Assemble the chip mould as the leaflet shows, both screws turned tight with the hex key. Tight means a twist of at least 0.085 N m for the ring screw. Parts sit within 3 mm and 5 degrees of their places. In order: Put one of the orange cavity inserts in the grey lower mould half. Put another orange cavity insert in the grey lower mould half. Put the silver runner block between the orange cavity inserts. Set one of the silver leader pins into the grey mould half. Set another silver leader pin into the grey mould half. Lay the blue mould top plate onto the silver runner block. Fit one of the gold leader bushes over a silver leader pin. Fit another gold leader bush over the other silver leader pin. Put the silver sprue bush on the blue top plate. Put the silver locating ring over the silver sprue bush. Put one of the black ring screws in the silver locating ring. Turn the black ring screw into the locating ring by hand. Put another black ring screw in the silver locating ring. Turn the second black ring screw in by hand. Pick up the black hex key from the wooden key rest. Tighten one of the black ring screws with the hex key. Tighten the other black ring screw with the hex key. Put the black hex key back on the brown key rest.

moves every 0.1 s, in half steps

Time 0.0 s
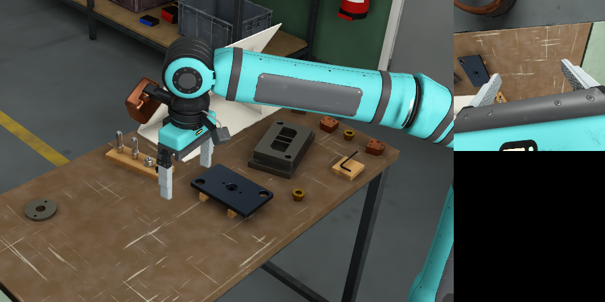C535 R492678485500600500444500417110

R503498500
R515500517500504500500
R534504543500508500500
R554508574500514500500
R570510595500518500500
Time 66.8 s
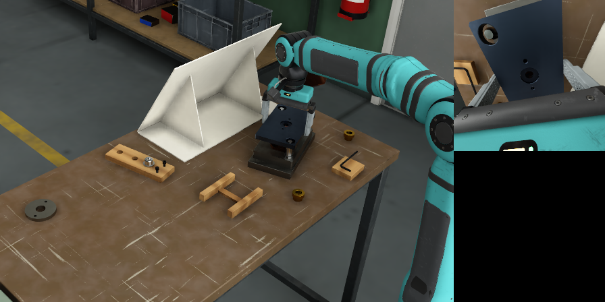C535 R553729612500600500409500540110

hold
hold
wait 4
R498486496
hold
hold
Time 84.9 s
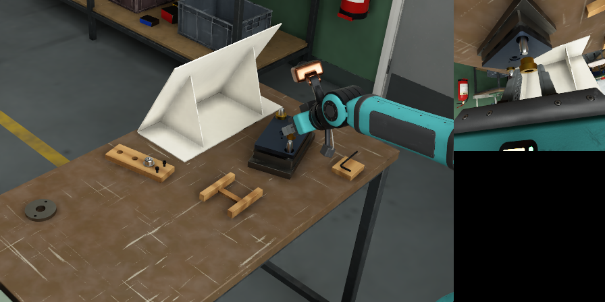C535 R554717593461569561415500447030

R503510503
hold
hold
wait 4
R501498496
hold
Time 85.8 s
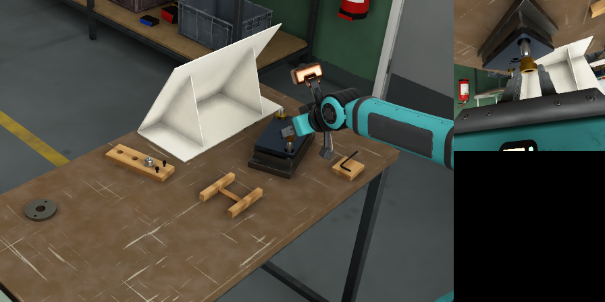C535 R554719593461569562415500447030

hold
hold
hold
R501506499
R501514499
R501522499
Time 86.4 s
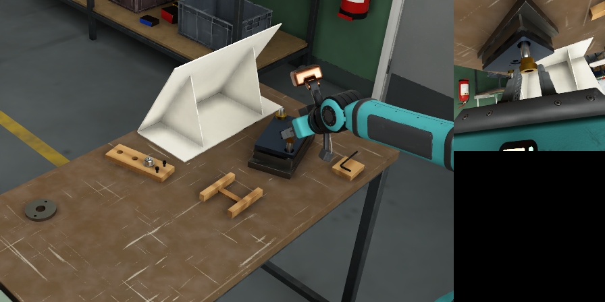C535 R554720593461568562415500447030

R501522499
R501520499
R501518499
R501518499
R501516499
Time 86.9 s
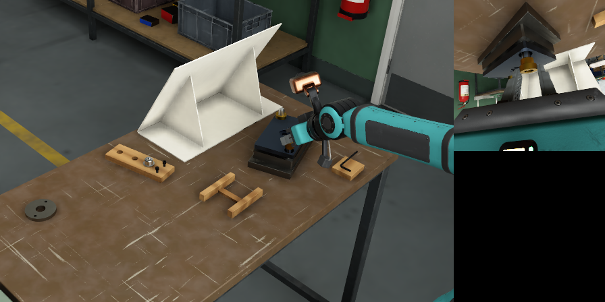C535 R554725593461569562415500447030

R501514499
R501512499
R501510499
R501508499
hold
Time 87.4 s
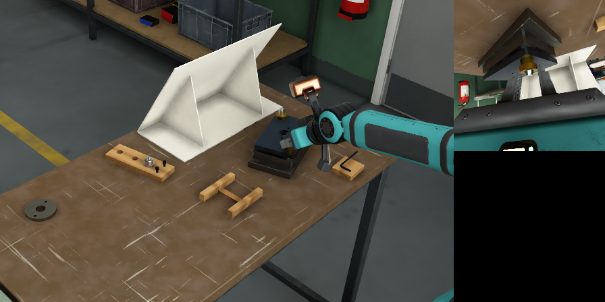C535 R554728593461568562415500447030

R501502499500500500500
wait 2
R501502499
R501506499
R501510499
R501508499
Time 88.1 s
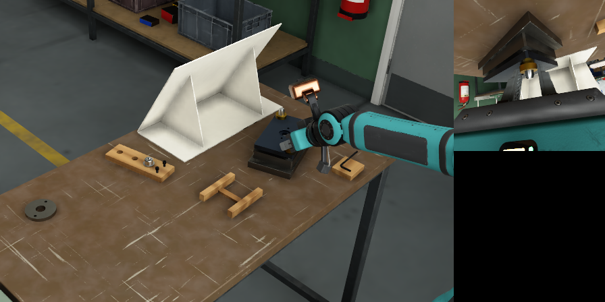C535 R554729593461568562415500447030

R501506499
R501504499
hold
hold
R501502499500500500511
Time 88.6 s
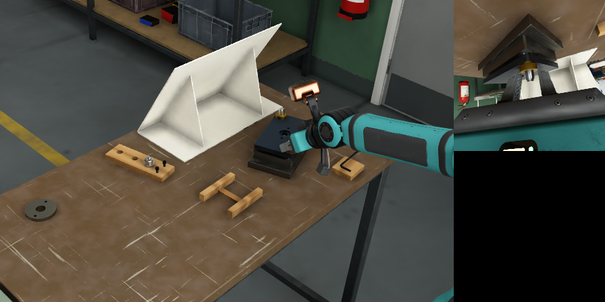C535 R554730593461568562415500447030

hold
hold
hold
R503496500
R501488501
R500478500
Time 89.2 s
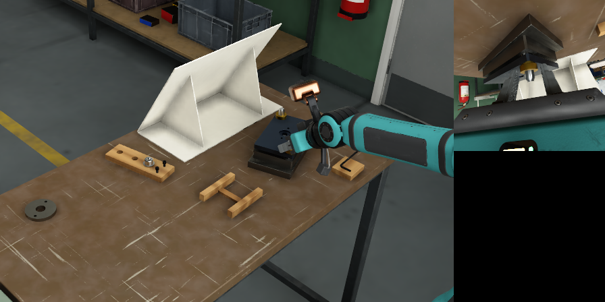C535 R554730593461568562415500447041

R501468499
R496460496
R470456485500492500500
R439456472501484501500
R406466457501476501500
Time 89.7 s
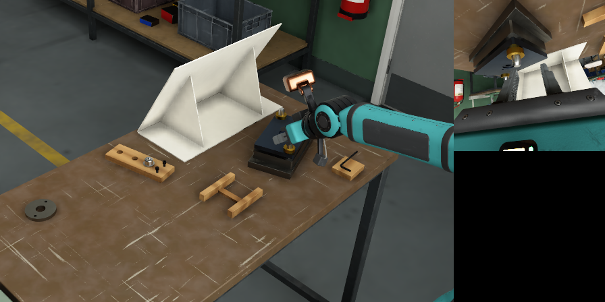C535 R548722590458568560418500443041

R384480447501474501500
R371492443501472501500
R367500445503470503500
R365506454502470504500
R362508462502470504500
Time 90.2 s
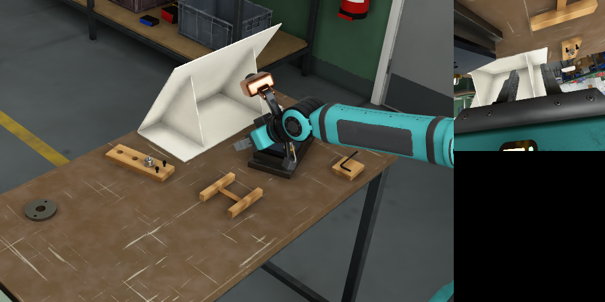C535 R521721580446566552431501427041

R358510475502470504500
R358514486502470504500
R360518502502470504500
R362522514502470504500
R365522526502470504500
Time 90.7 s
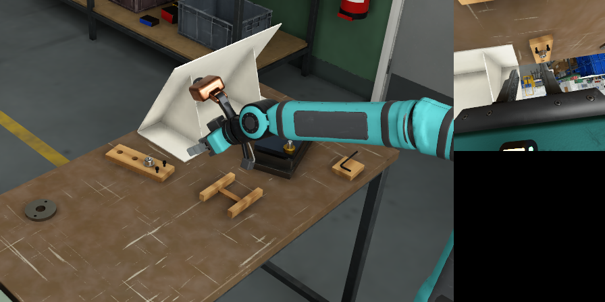C535 R491725579435565540448501414041

R366524533502470504500
R371530537500472506500
R379536537500472506500
R404538530500478503500
R434538520500482503500
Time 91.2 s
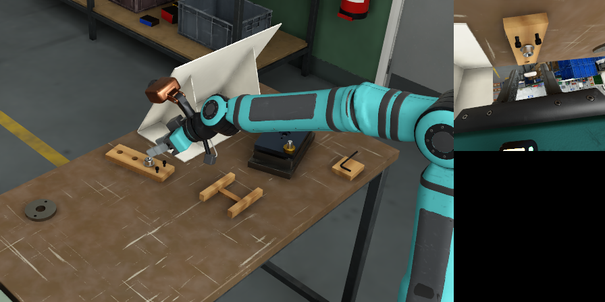C535 R465732586428564527466500406041

R466528509
R487520505
R497508500
hold
hold
hold
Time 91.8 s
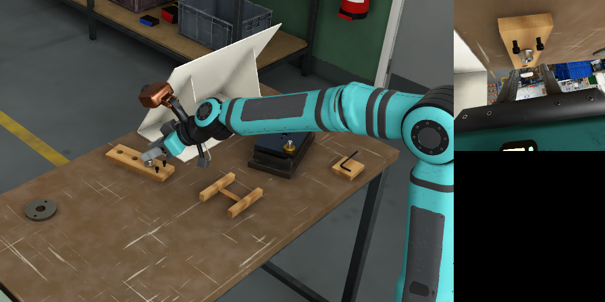C535 R462736587426563524468500405041

R503510497
R503522497
R503528497
R501524499
hold
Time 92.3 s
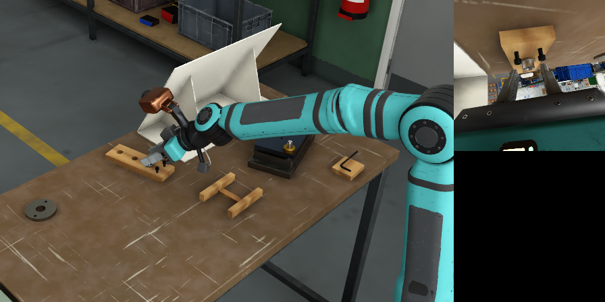C535 R463740586426563524468500405041

R501504499
hold
hold
R501498499500500500460
hold
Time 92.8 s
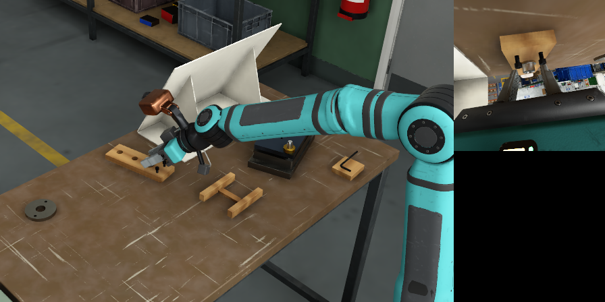C535 R463741586426563524468500405029

hold
hold
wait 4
R501490499
R501482499
R501470499
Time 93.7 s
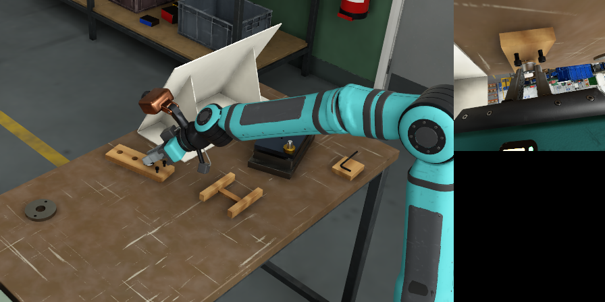C535 R463739586426563524468500405021

R506464500
R530452498501508501500
R561444494501516501500
R597442491501524501500
R620450490500528500500
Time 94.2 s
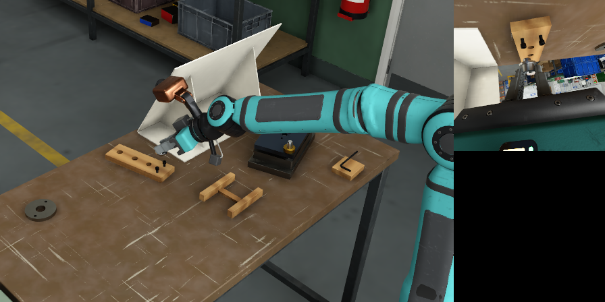C535 R473729585428562531460500408021

R634460493501530499500
R640468495501532499500
R643472501501532499500
R643476510499532499500
R642478522499532499500
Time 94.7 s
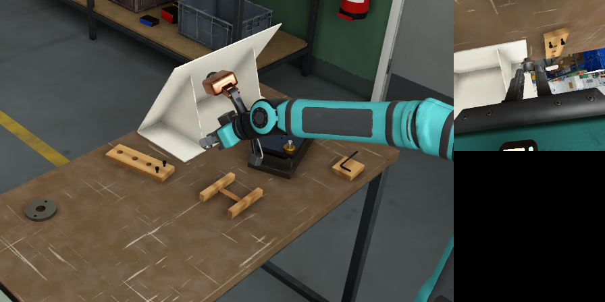C535 R503723586437562546440499420021

R642480534499532499500
R640484548501532499500
R637486559501532499500
R630490572501532499500
R626494579501534499500
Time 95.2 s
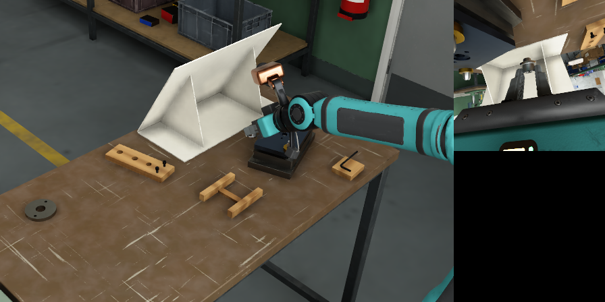C535 R531720597449563559424499435021

R622498584501534499500
R618504582501532499500
R598514569500526497500
R573524551500520497500
R543528530
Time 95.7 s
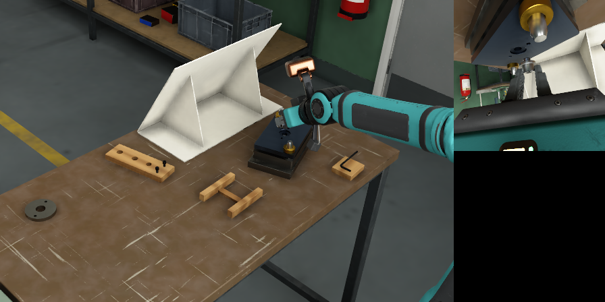C535 R551723612462563568413500451021

R523522514500508500500
R507514504
hold
hold
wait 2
R501500496
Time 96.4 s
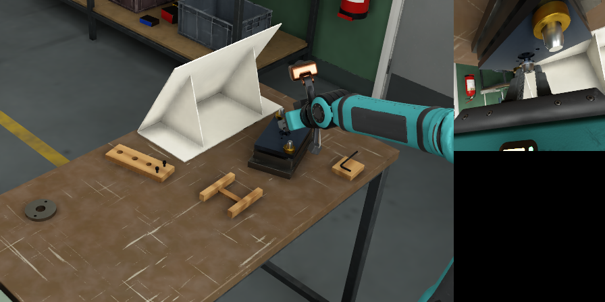C535 R553725613463563568412500453021

R501506496
R501508496
R501510499
R501508499
R501508499
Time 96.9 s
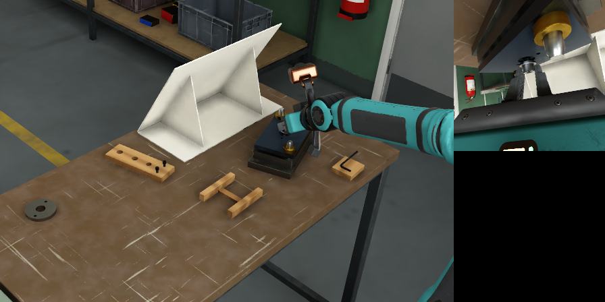C535 R553727613463563568412500453021

hold
R501502499
R501502499
hold
hold
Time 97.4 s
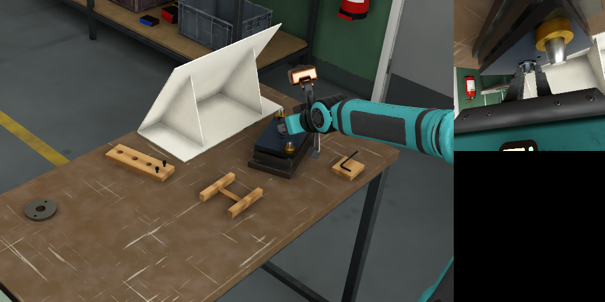C535 R553729613463563568412500453021

hold
R501498499
R501502499
R501504499
R501504499
R501502499
hold
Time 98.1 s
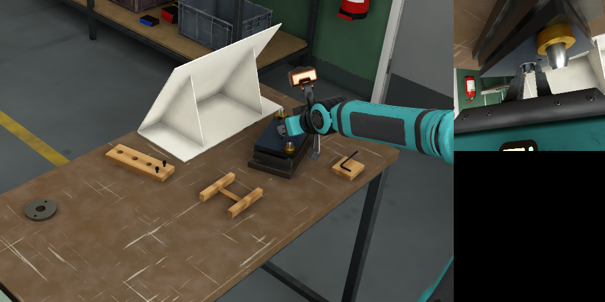C535 R553730613463563568412500453021

R501500499
hold
hold
R501500499500500500511
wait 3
R501490499
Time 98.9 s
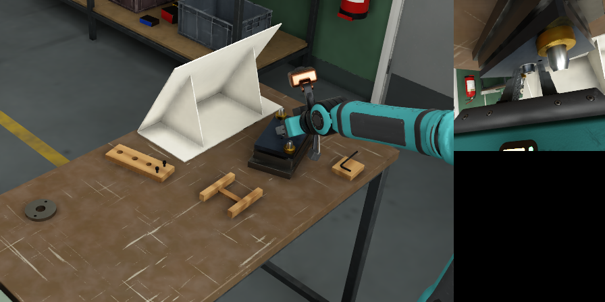C535 R553730613463563568412500453032

R501478499
R487466488499498499500
R463460470493494496500
R434466448488490492540
R412478433486488492540
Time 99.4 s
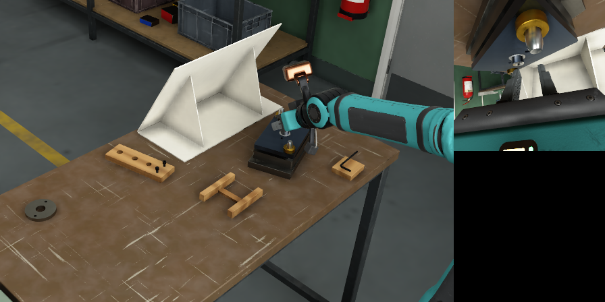C535 R548724609463566566413500451032

R401492422484488490540
R393498418483488492537
R392502416483488489500
R393504415483486489500
R393504415483486489500
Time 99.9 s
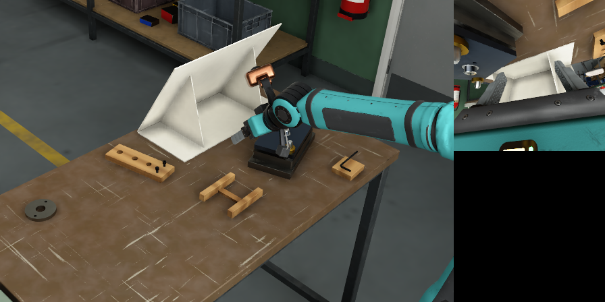C535 R526724592464576554417501444089

R393506415483486489500
R391506418483486489500
R391506420483486489500
R388506423483488489500
R388506426483488489500
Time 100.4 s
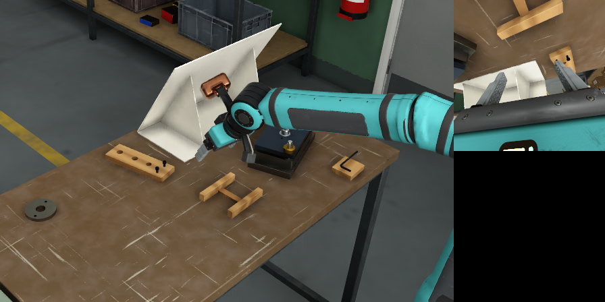C535 R503725575466584542423501436089

R387510430483488489500
R384510433484486488500
R383512438484486488500
R380512443484486488500
R379514448484486488500
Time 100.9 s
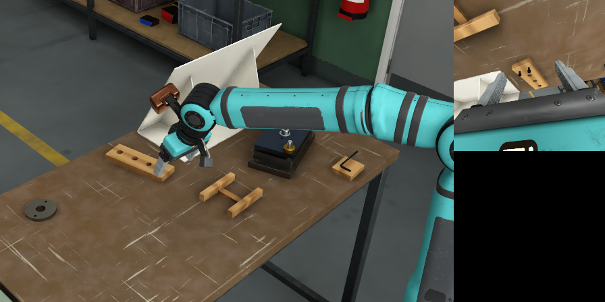C535 R478727561472591529429501429089

R377514452486486486500
R377516455486488486500
R379516459486488486500
R378516463486488486500
R378516466486486486500
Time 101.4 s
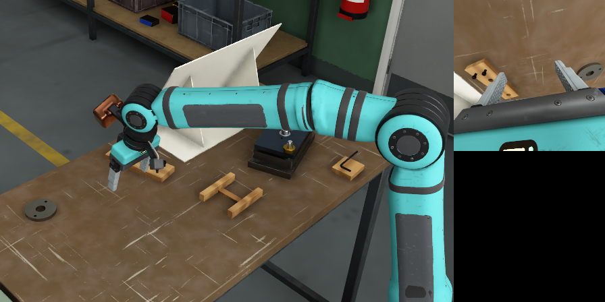C535 R452731552480596517436501423089

R378516469488488486500
R378516469488488486500
R378516469488488486500
R378518469487488485500
R379522470487488485500
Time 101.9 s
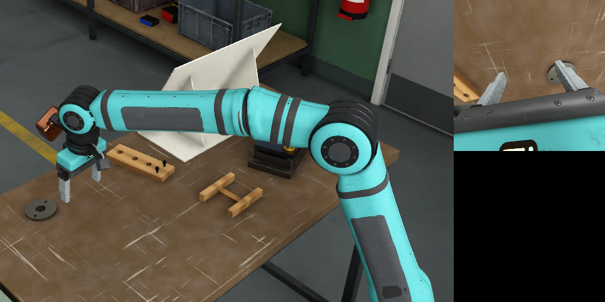C535 R425735545490599507444501417089

R383524472488488486500
R402530475490490487500
R429532482493492490500
R459530491496494493500
R482522496
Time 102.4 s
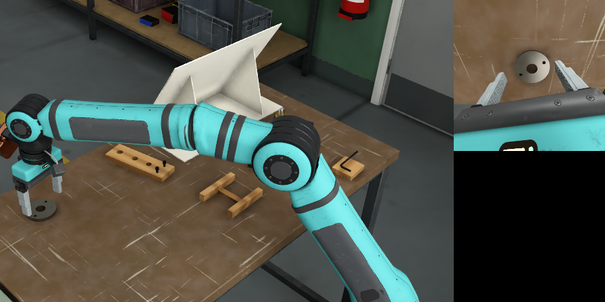C535 R406742540500600500450500414089

hold
hold
R503500500
hold
hold
